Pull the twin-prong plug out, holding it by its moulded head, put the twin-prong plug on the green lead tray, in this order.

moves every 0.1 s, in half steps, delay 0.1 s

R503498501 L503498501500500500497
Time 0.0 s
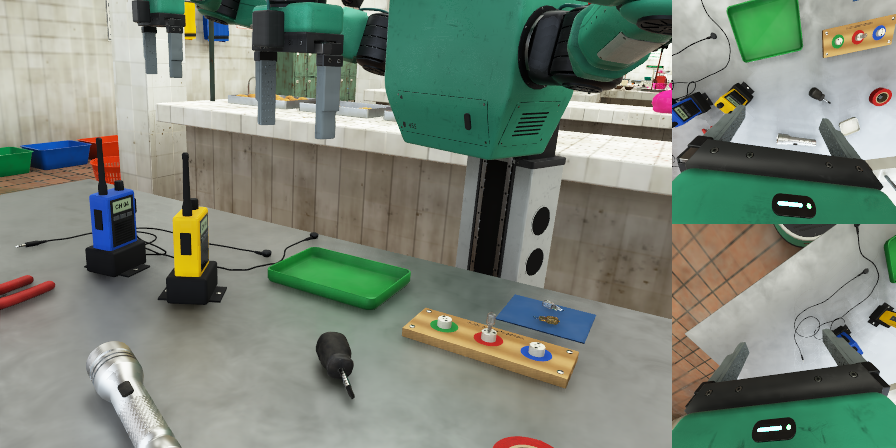C517 R418514510501600501560500420110e430472601 L485522405501600500560500420110e575478383

R501498502 L493502509498498501500
R500498504 L477506524497494503491
R497498508 L458514542493490505500
R494498511 L444518556490486508484
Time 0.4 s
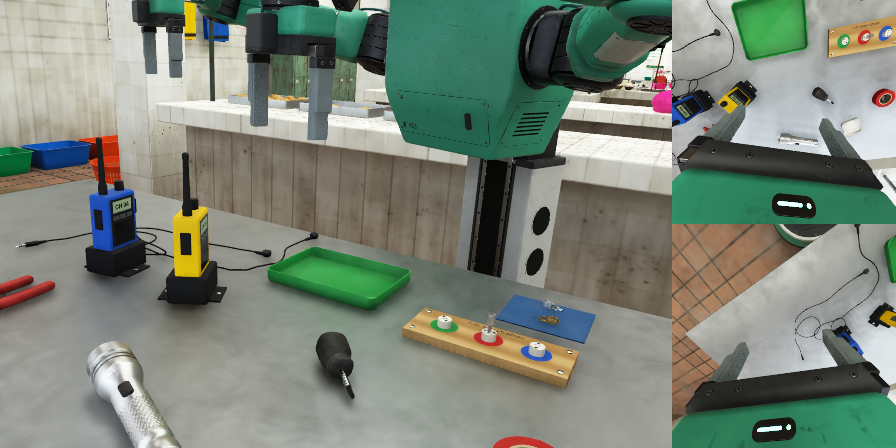C517 R418514510501600501560500420110e430472601 L482523408499600499562499422104e572478384

R492498514 L435522566490484508500
R492498518 L432522569490484508493
R490498519 L430522570488484509500
R490498519 L430520568489482511494
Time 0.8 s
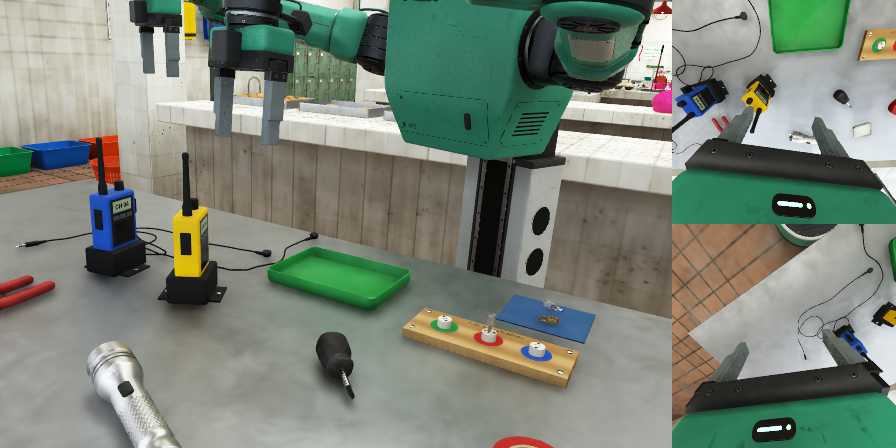C517 R416514513501600501560500420110e430472603 L468529421495599491571497429087e558478389

R490498519 L431522567489482511500e421496550
R490498519 L432522569489484511493
R491498516 L432520569489484511500
R494498513 L431522567489484511494
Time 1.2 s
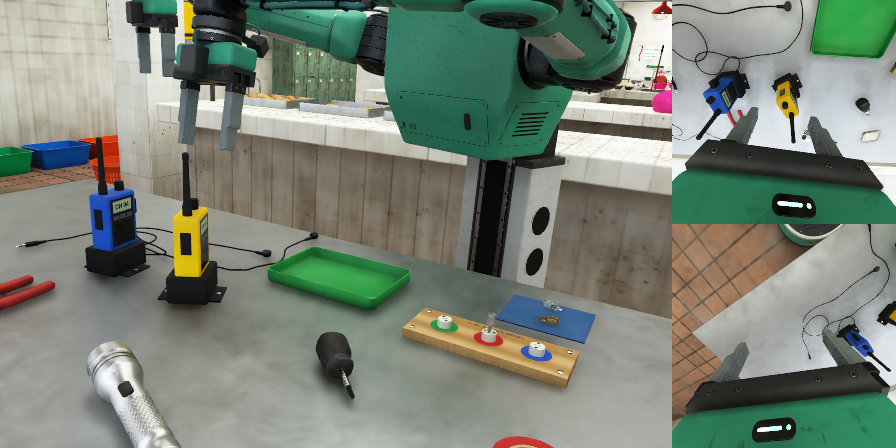C517 R413514517501600501560500420110e431473606 L452533435490598481579496439074e541477399

R495498508 L433522564488484509500
R498498505 L433522566490482508493
R501496504 L433524566489482511500
L434528564489482511493
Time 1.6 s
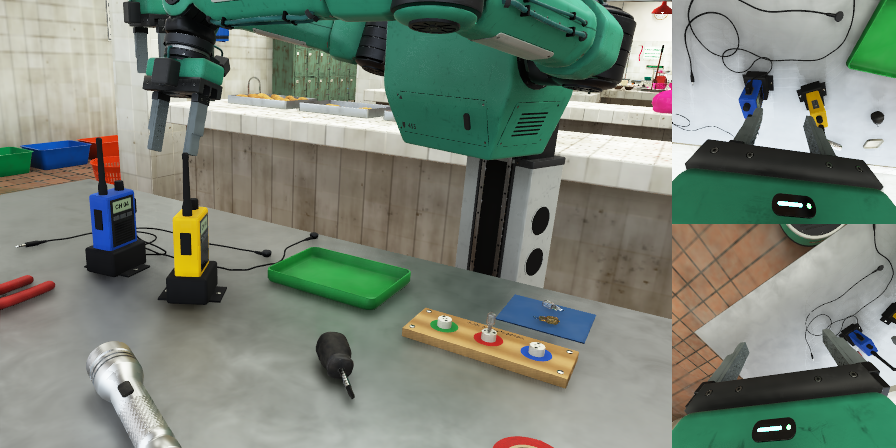C517 R411514519501600501560500420110e431474608 L437539449488595472587496451061e525479414

L444540549489484511500
R504498499 L458554529489484511500
L478556509491486510500
L492544497494490507500
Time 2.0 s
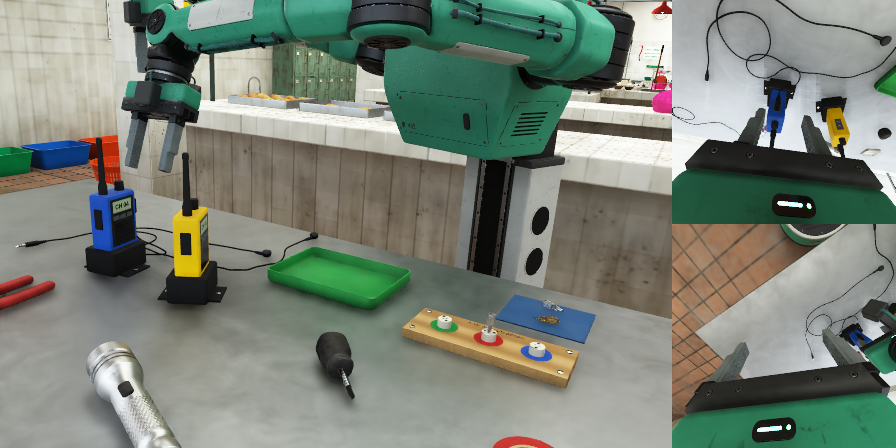C517 R411514519501600501560500420110e431474608 L425549458486592463592499462054e513483429

L500524494
L503508497499500503497
L504500499498500501497
L504498499500500500500
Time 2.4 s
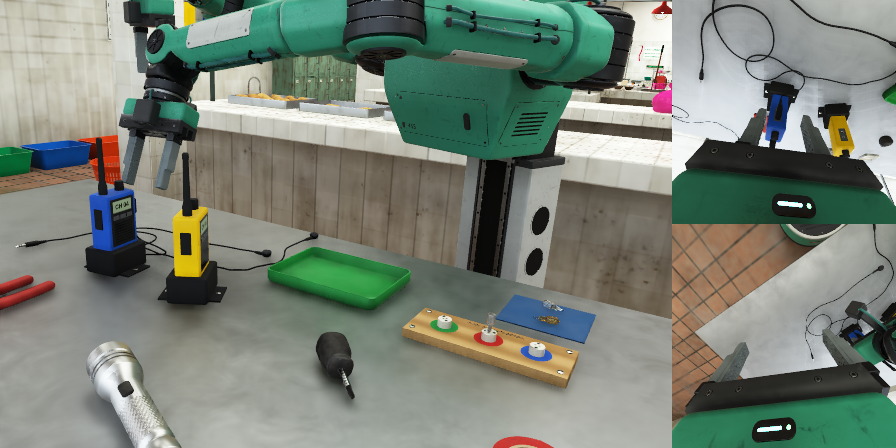C517 R411514519501600501560500420110e431474608 L425553457485591460594500465051e511487431

hold
hold
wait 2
L504496500
R506496500 L506496500
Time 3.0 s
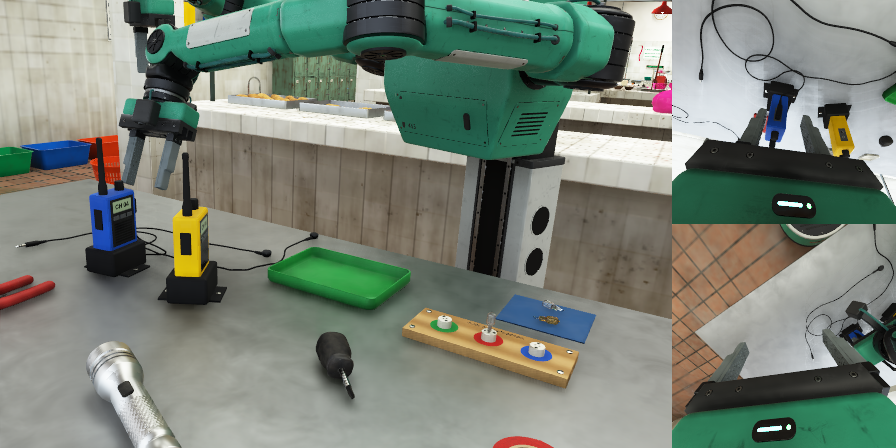C517 R411514519501600501560500420110e431474608 L425553457485591460594500465051e511487431

L506496500
hold
hold
L496516495500502500486
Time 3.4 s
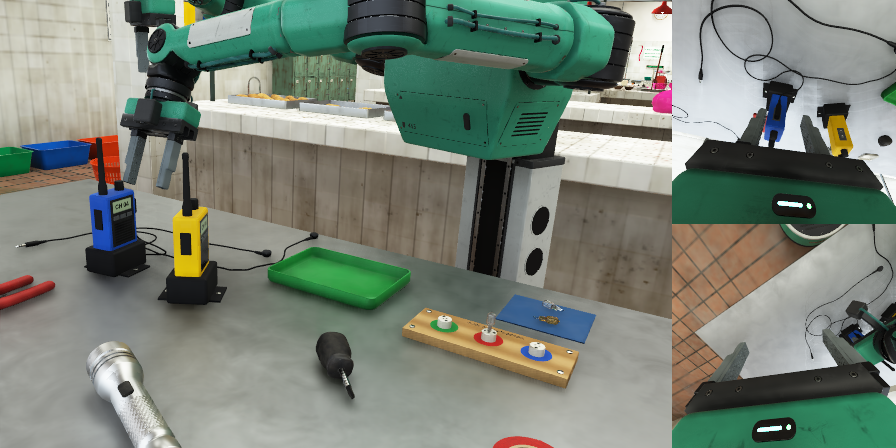C517 R412514519501600501560500420110e431474608 L425553457485591460594500465051e512486431

L490532491500504500474
L489540489
L490536491501502502492
L495526491
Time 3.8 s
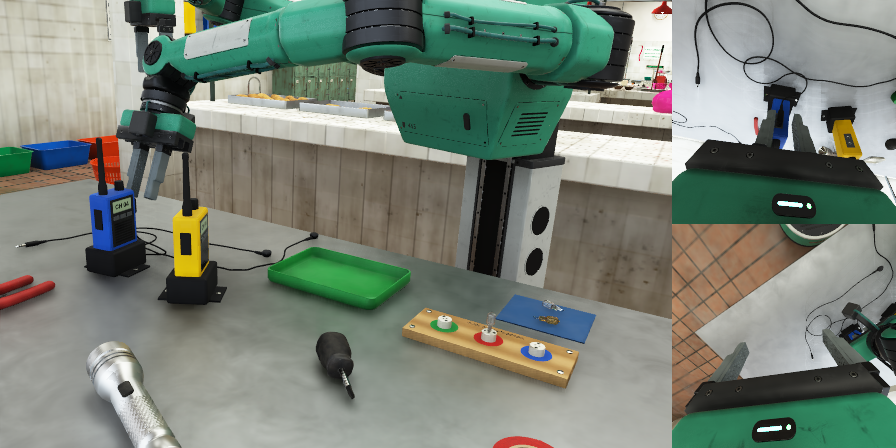C517 R412514519501600501560500420110e431474608 L423559456485591461593500463025e511490432

L499518492
hold
hold
hold
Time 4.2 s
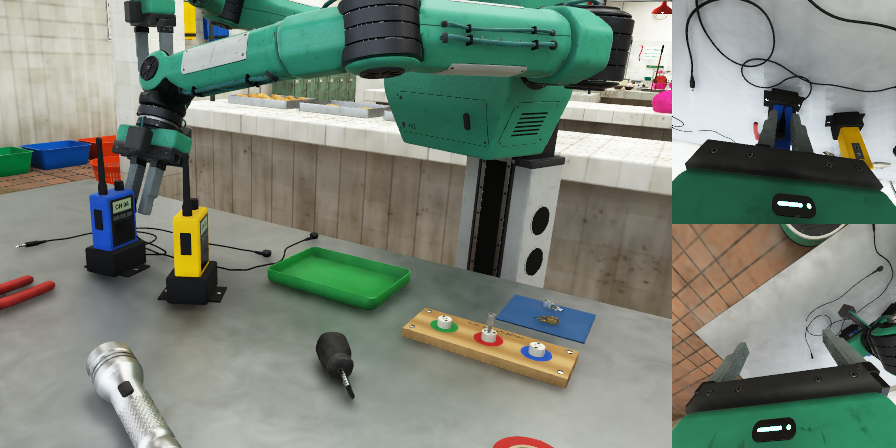C517 R412514519501600501560500420110e431474608 L422564455484591461593500463020e511493432

L502498499500502500480
hold
hold
L504498499
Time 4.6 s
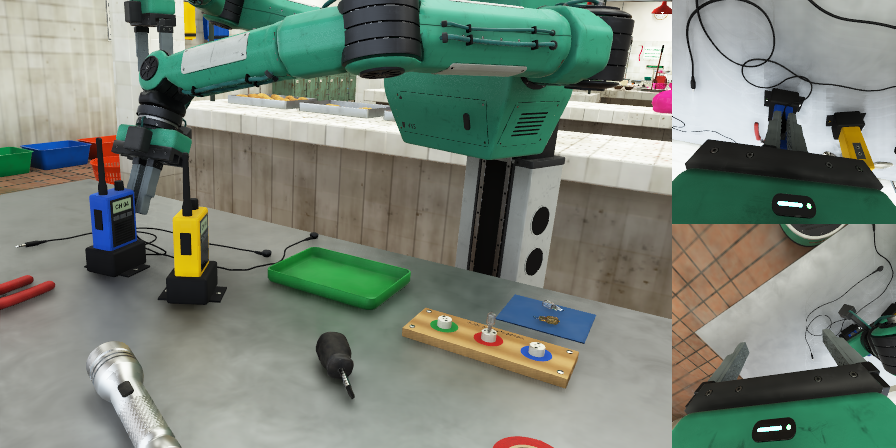C517 R412514519501600501560500420110e431474608 L422563455484591461592500462009e511493432

L505498502
L507498508
L511498513
L514498520
L518496530
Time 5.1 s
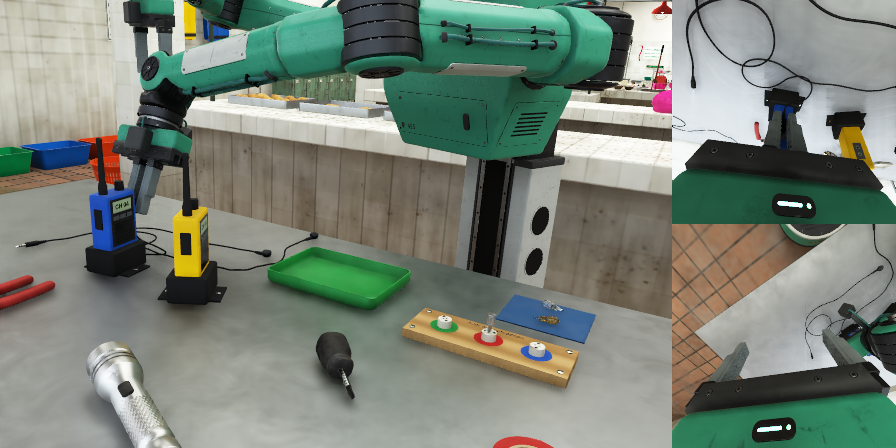C517 R411514518501600501560500420110e431474608 L422563455483590460592501462009e511492432

L525494542502498499500
L528478539506494500500
R504496500 L525450516511488500500
L525432499517484500500
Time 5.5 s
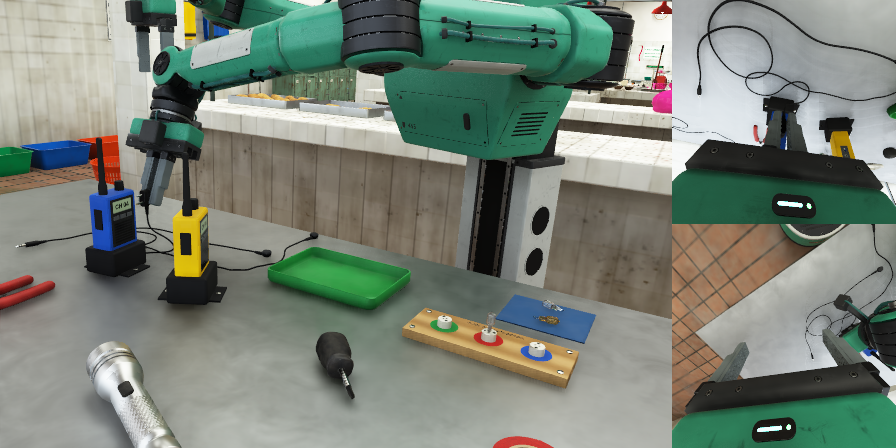C517 R412513519501600500560500420110e431474608 L426560462484591462594501465009e511491433

L526426494520482501500
L524432495517482500500
L519450499511488500500
L511470500506494500500
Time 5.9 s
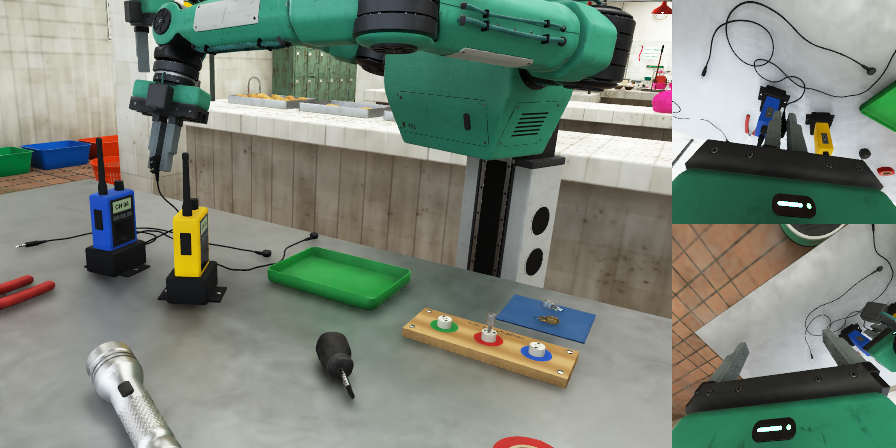C517 R412514518501600501560500420110e431474608 L430546461488595472597505477009e515485426

L506488500
L504496499
hold
hold
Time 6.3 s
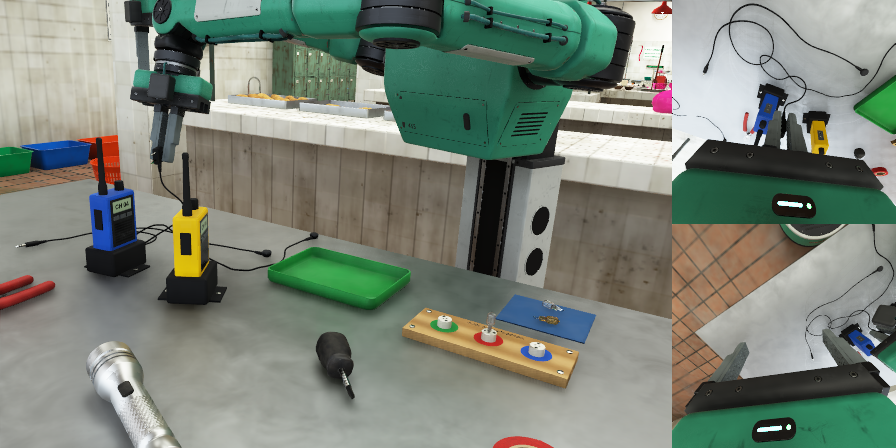C517 R412514519501600501560500420110e431474608 L431544461489596474598506479009e516483425

L528498494504494500500
L554498486511488500500
L581498475518482502500
L600500470522478500500
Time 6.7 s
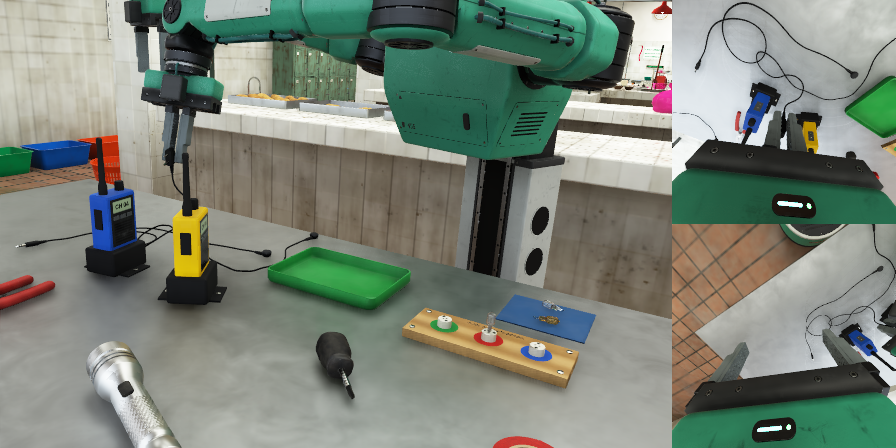C517 R412514519501600501560500420110e431474608 L438544459489597478599507484009e519484420

L610502468523476500500
L611502470525474499500
L611502470526474501500
L612506468526474501500
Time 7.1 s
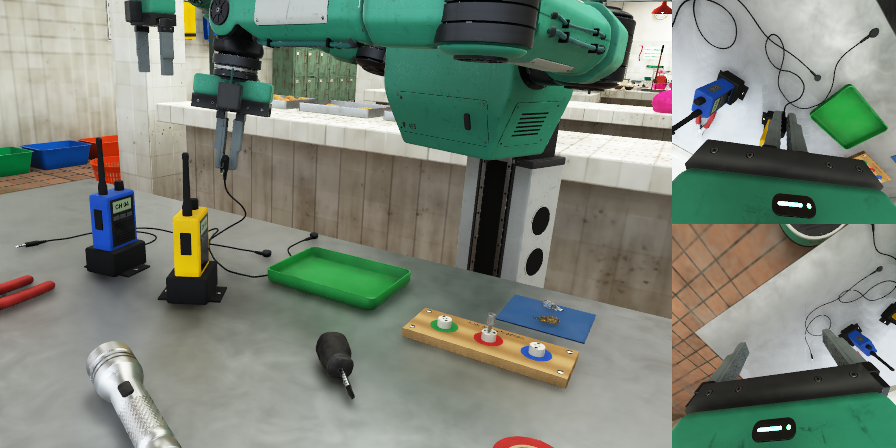C517 R412514519501600501560500420110e431474608 L460544453491599493599510504009e536487402

L610510468525474499500
L608516469525474499500
L605528472526474501500
L601540472526472501500
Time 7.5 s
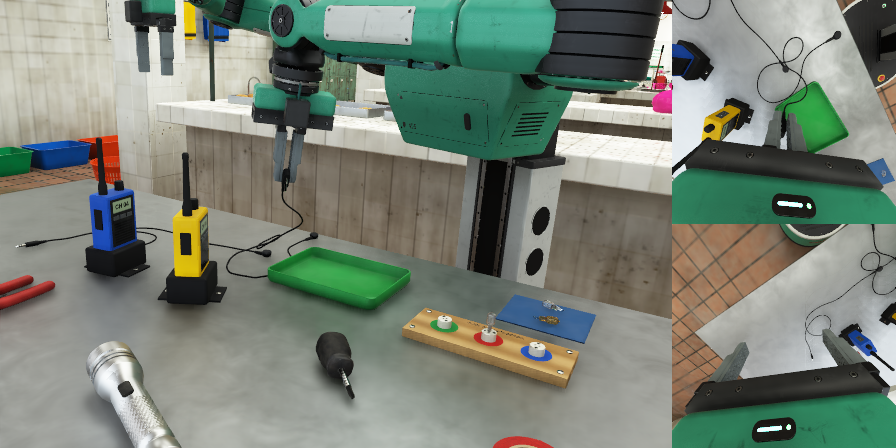C517 R412514519501600501560500420110e431474608 L482547447490599509597508524009e559493387

L585560476526474501500
L566578483523476500500
L545590489519480499500
L528590494515484501500e549544498
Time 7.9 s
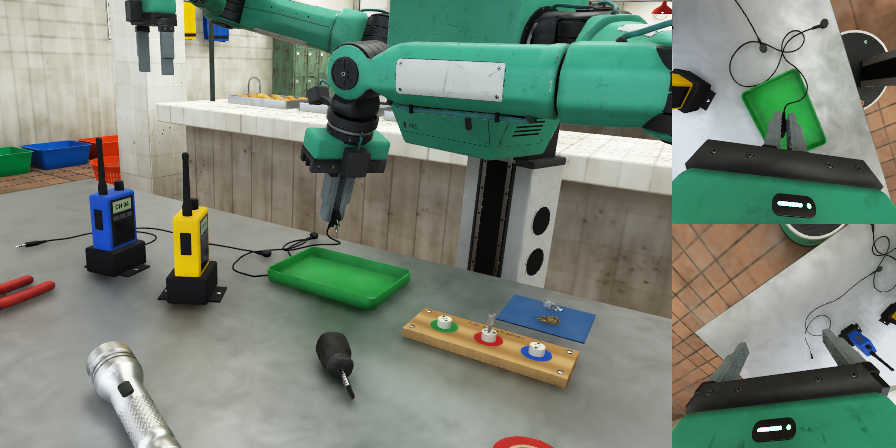C517 R412513519501600501560500420110e431474608 L499561443486596524591503542009e583503380

L518572495511488502500e534530500
L510550498507492502500
L506532500
L503522501
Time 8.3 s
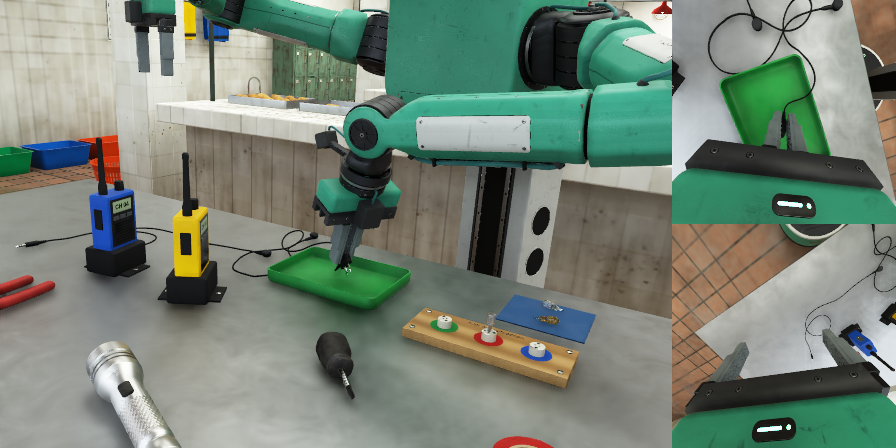C517 R412514519501600501560500420110e431474608 L502575442483594530587500549009e591510380

L503512501
hold
hold
L503506501500500500537
hold
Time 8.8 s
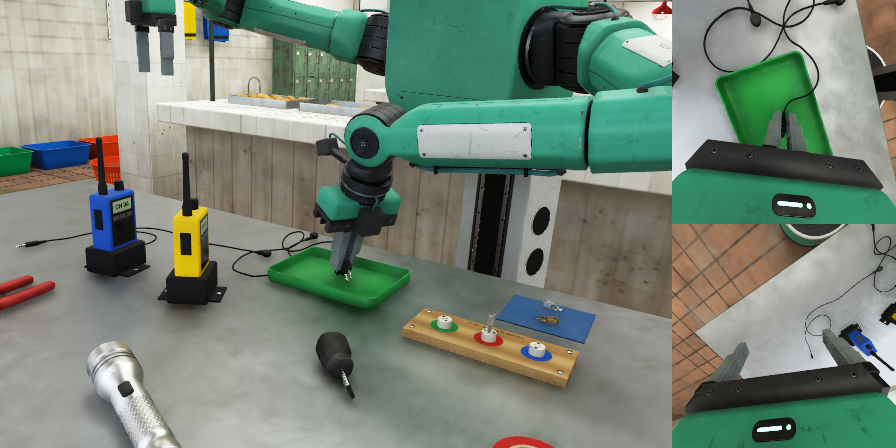C517 R412514519501600501560500420110e431474608 L502577442483594529587500549009e591512381

hold
hold
hold
hold
L501498502
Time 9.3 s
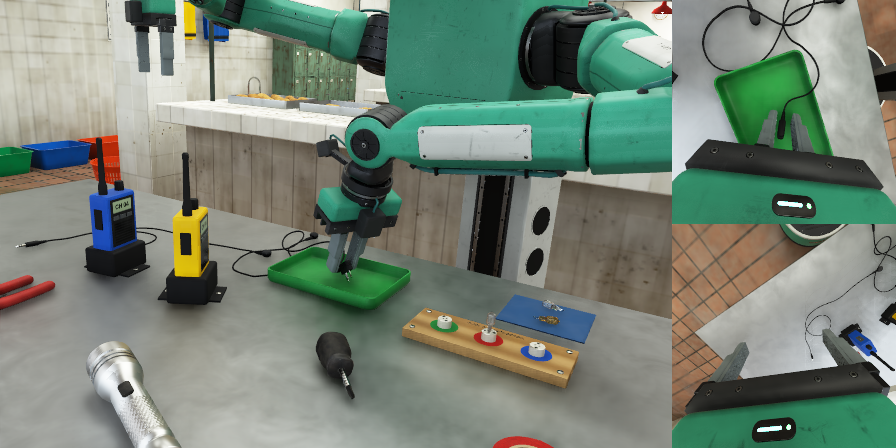C517 R412514519501600501560500420110e431474608 L502578442483594529587500549032e591512381

hold
L501494502
L503478501
L503458501
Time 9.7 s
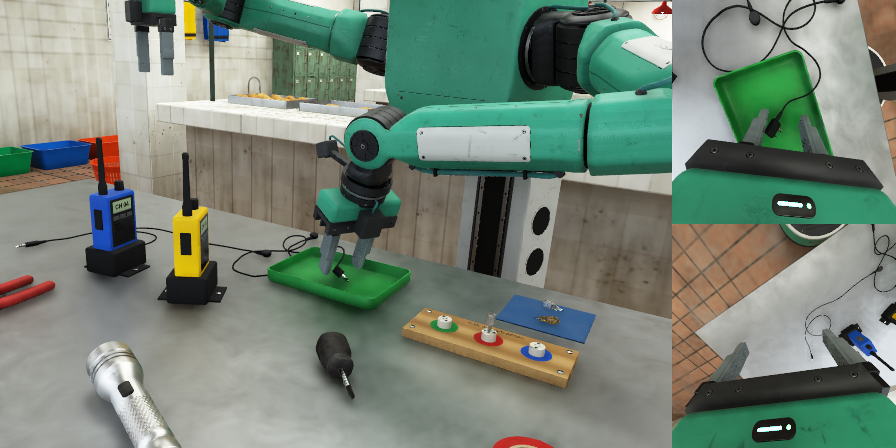C517 R412514519501600501560500420110e431474608 L502577442483594529587500549046e591512381

L503436501
L503422501
L503418501
L503424501
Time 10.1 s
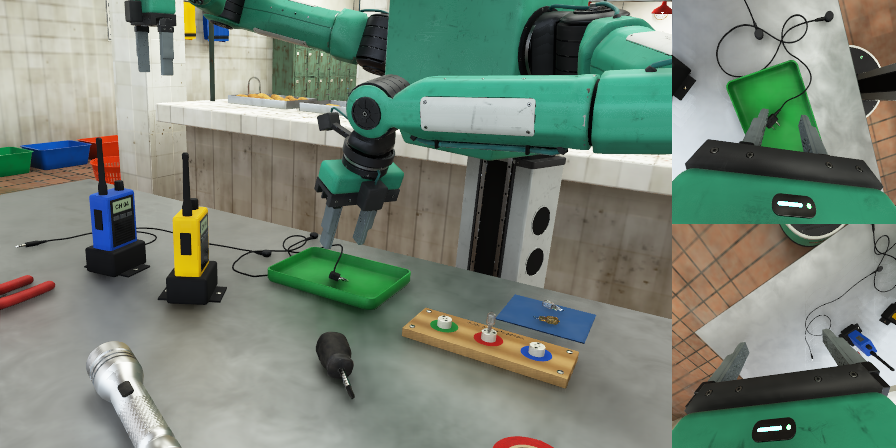C517 R412514519501600501560500420110e431474608 L502565442483594529587501549046e592507380

L500442500
L500462500
L503482501e497484499
L503494501e497490499
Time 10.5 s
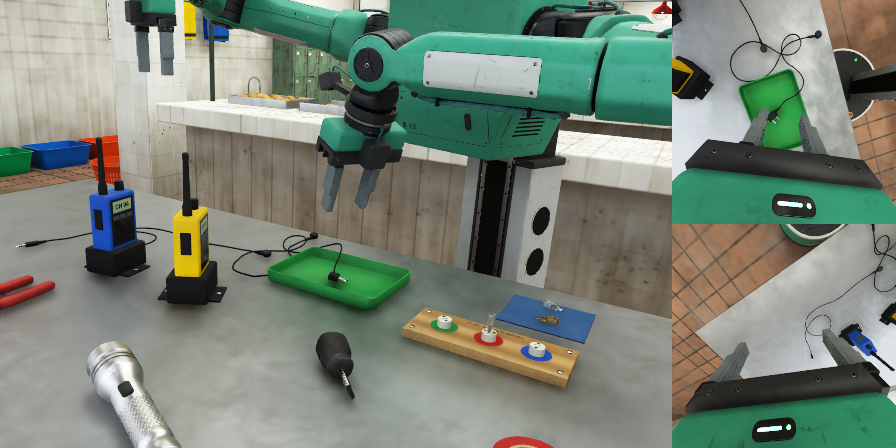C517 R412514519501600501560500420110e431474608 L502553442483594529587501549046e591503379

Le496500501
hold
hold
hold
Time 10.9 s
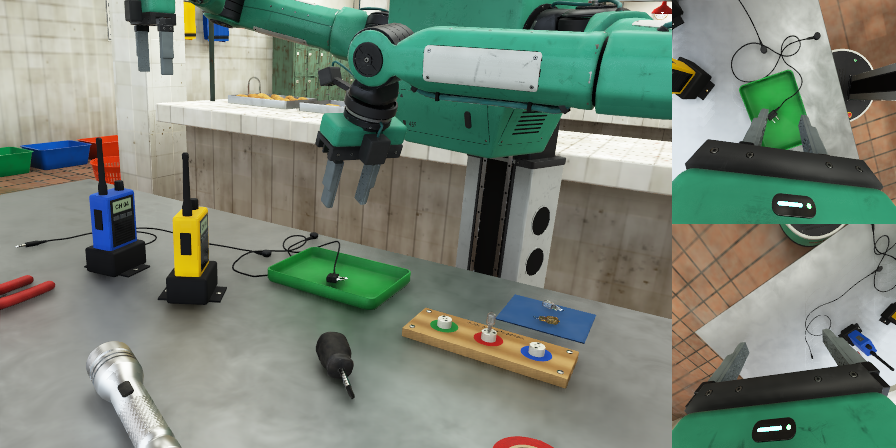C517 R412513518501600501560500420110e431473608 L502552442483594529587500549046e591501379

hold
hold
hold
hold
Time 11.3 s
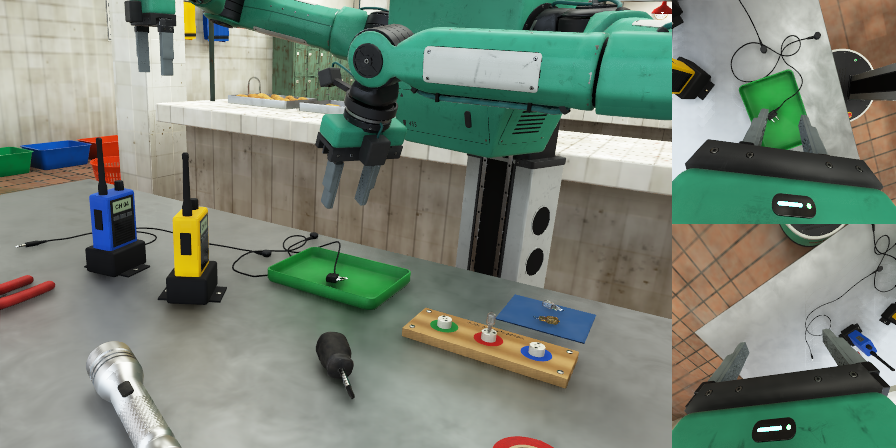C517 R412514519501600501560500420110e431473608 L502552442483594529587500549046e591501379

hold
hold
hold
hold
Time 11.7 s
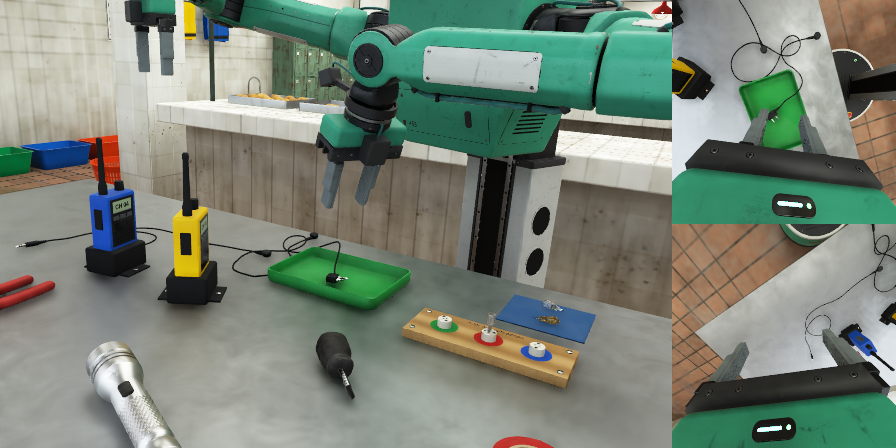C517 R412514519501600501560500420110e431473608 L502552442483594529587500549046e591501379

done
